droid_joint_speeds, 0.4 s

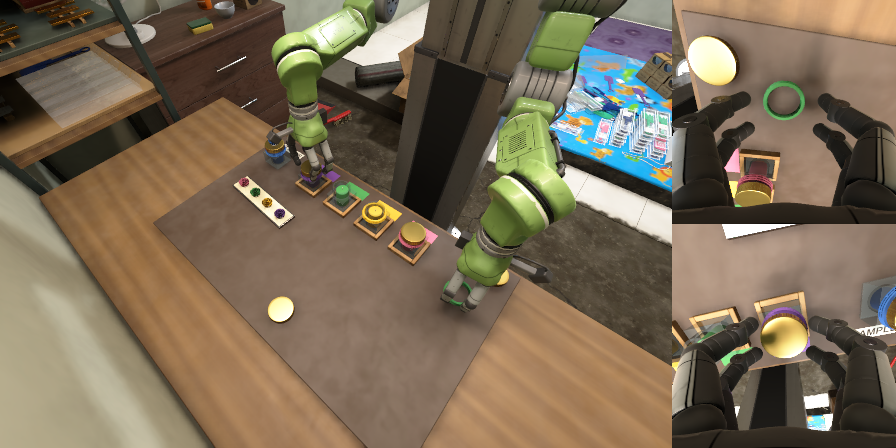R joints -11 -51 68 78 141 116 -106, 335 -150 83, 0 0 -100, -20 -98 0, 50, tips 19 -33 147, 18 33 146, -18 33 147, -18 -33 146. L joints 18 -19 23 100 134 129 -58, 363 287 60, 0 0 -100, 99 11 0, 68, tips 18 42 147, 18 -42 146, -18 -41 146, -18 42 147. Torso joints 797. Base. Camera 697 276 606, -42 -40 -81, -66 75 -3

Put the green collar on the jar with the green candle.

[-0.01, -0.08, 0.14, -0.09, 0.02, -0.05, -1.86, 0.60, 0.000, 0.000, 0.000, 0.000, 0.000, 0.000, 0.000, 0.000, 0.000, 0.000, 0.000, 0.000, 0.00, 0.00, 0.01, 0.00, -0.02, 0.02, 0.00, 0.46, 0.000, 0.000, 0.000, 0.000, 0.000, 0.000, 0.000, 0.000, 0.000, 0.000, 0.000, 0.000, -0.005, 0.000, 0.000, 0.000]
